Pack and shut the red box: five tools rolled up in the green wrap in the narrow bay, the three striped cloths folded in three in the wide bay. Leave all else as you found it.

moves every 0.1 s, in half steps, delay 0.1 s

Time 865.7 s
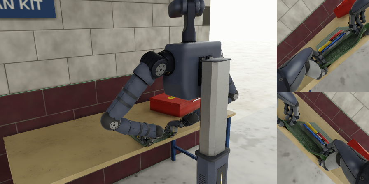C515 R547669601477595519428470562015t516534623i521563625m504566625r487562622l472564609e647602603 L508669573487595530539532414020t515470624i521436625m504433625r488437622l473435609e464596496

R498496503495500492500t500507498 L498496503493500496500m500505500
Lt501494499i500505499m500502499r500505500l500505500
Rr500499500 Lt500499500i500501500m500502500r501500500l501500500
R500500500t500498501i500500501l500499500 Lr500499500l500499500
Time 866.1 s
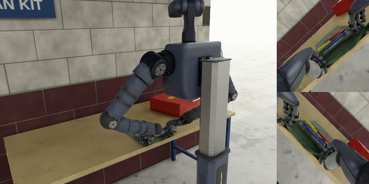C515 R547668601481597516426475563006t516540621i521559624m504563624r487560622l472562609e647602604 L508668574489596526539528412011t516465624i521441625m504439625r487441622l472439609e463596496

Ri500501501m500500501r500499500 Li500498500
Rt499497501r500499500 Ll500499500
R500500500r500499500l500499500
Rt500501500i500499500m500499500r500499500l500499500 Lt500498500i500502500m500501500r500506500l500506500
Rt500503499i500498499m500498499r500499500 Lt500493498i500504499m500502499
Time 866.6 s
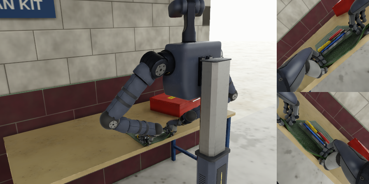C515 R547668601481597516426475563009t515538623i521560625m504563625r487558622l472560609e647602605 L508668574489596526539528412012t515467624i521439625m504439625r487439622l473437609e463596496

Rt500496501i500501500m500501500 L500500500t500498500i500501500m500501500r500504500l500504500
Rt500500501i500499500m500499500r500499500l500499500 Lt500494498i500503499m500502499r500502500l500502500
Rt500505499i500497500m500498500 Lt501492497i500504498m500503499
Rt501511497i500495499m500497499 Lt501493498i500504499
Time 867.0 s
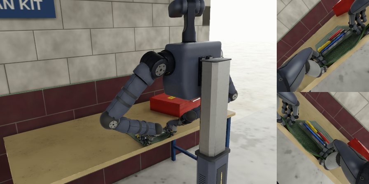C515 R547668601481597516426475563008t515537623i521559625m504562625r487557622l472559609e647602604 L508668574489596526539528412004t515461623i521443625m504442625r487445622l472443610e463596496

Rt499494502i500502501m500499501r500504500l501504500 Lm500501500r500501500
Rt499491502i500503501m500500501
Rt499490502i500503501r500503500l500503500 Lt500497499r500501500l500501500
Rt500497501 Lt500499499i500502499r500501500
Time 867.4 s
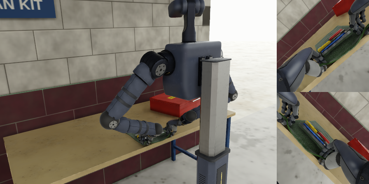C515 R547668601481597516426475563011t515534624i521560625m504560625r487561622l473563609e647602604 L508668574489596526539528412001t516459623i521443625m504443624r487446622l472444610e463596496

Lt500501500
Lt500501501i500501500
Rt500505500i500496500m500496500r500497500l500496500 Lt500499500
Rt500507500i500494500m500495500r500495500l500495500 Lt501490496i499506498m500502499
Rt500502500i500494500m500495500r500495500l500494500 Lt502479491i499511495m500505498l500501500
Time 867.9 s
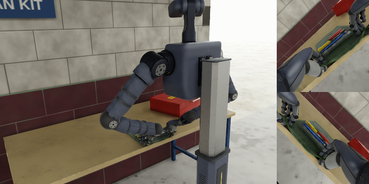C515 R547668601481597516426475563010t515534625i521559626m504558625r487559622l472561609e647602605 L508668574489596526539528412002t515460623i521443625m504443624r487447622l472445610e463596496

Rt501501499i500493500m500495500r500495500l500494500 Lt503475488i499514494m500507497
Ri500494499m500495500r500495500l500494500
Rt500500499i500493498m500494500r500495500l501494500 Li499515494r500501500
Rm500494500r500495500l501495500 Lt503476488
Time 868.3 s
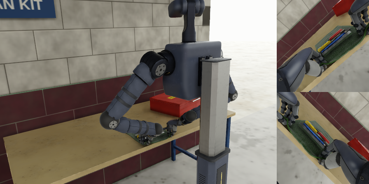C515 R547668601481597516426475563002t515534625i521550626m504552626r487553622l472553610e647602605 L508668574489596526539528412000t516457622i521443625m504446623r487447622l472445610e463596496

Rt500508498i500497499m500499499r500495500
Rt502521493i499492496m500497497 Li499516494l500501500
Rt504531488i498486494m501494496 Lr500501500
Rt504534485i498483492m501493496 Lm501505498
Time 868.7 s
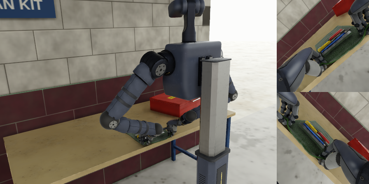C515 R547668601481597516426475563000t515535624i521548625m504549624r487547622l473549610e647602605 L508668574489596526539528412000t515457622i521443625m504446623r487448622l472446610e463596496

hold
Lt503476488m500506498
Rm500493496
Lt503475488
R500498500 Lr500501500l500501500
R498492503498500499500 L497492505497500498500i499517493
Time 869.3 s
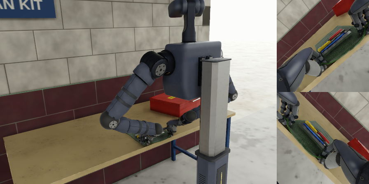C515 R547668601481597516426475563000t514537624i521548625m504549624r487547622l473549609e647602604 L508668574489596526539528412000t515457622i521443625m504447624r487448622l472446609e463596496

R497482510496500495500 L493482508490500497500m501506497
R495476513496500495500 L491476511489500496500t503475487
R493478512496500495500 L491476511489500496500
R490482513492500493500 L490480513489500496500
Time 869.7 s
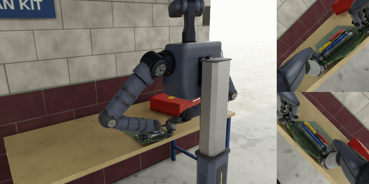C515 R546665603484598514426478563000t514537624i521548625m504549624r487547622l473549609e647601607 L507665575491597521540523411000t516457623i522443625m504447624r487449622l472447609e461594497

R489484514492500490500 L489484514489500496500
R489486514492500490500 L487486518490500494500
R486486515492500490500 L488488516488500493500
R488486516492500490500 L490486517487500495500
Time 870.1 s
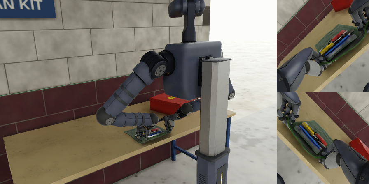C515 R544662605489599509425486564000t514537624i521548625m504548624r487547622l473549609e644601610 L505661578494599513540514410000t516457623i522443625m504447624r487449622l472447609e458591500

R489486514492500490500 L490486517489500496500
R489486514492500490500 L488486516489500496500
R487486513493500491500 L489486514490500497500
R487486513493500491500 L490486513491500495500e486486520
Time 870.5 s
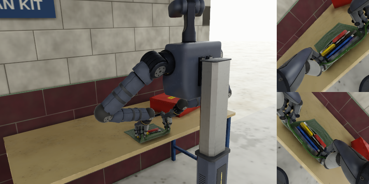C515 R542659609497600502424496565000t514537624i521548625m504548624r487547622l473549609e640601615 L502659581498600503541504409000t516457623i522443625m504447624r487449622l472447609e455589504

R489484514493500491500t505532485 L490486513491500495500e486486520
R489484514493500491500 L489486514490500497500e489486519
R489486514493500491500 L491486515490500497500e492488518
R490486517495500492500 L490486513490500497500e490488517
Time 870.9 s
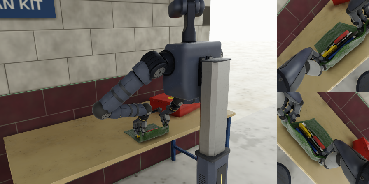C515 R540656611503600497424504565000t514537624i521548625m504549624r487547622l473549609e636601618 L500656584501600497541496409000t516457623i522443625m504447624r487449622l472447609e452586508

R489486514494500494500 L490486513492500498500
R493490508496500495500 L495490509495500497500
hold
hold
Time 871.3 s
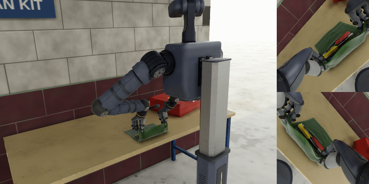C515 R538653614508599493424510565000t514537624i521548625m504548624r487547622l473549609e632601621 L499653586504600491541490409000t516457623i522443625m504447624r487449622l472447609e451584511

hold
R500500500
hold
hold
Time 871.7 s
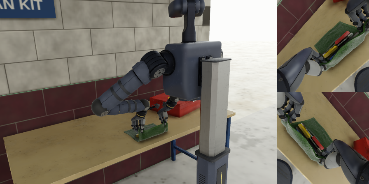C515 R538653614508599493424510565000t514537624i521548625m504548624r487547622l473549609e632601621 L499653586504599491541490409000t516457623i522443625m504447624r487449622l472447609e451584511

hold
hold
hold
hold
